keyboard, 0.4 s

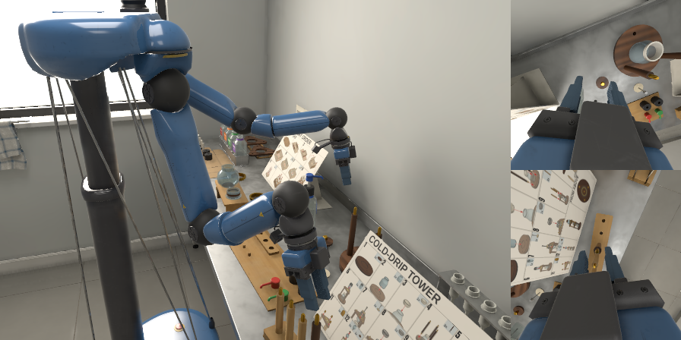R 136 573 645, 27 93 -25, -67 0 -74, 34. L 332 574 1262, 25 97 -7, -21 -1 -98, 48. Base. Camera 824, 0 40 92, 100 -1 0

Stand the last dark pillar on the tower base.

R> d2 f10 s1
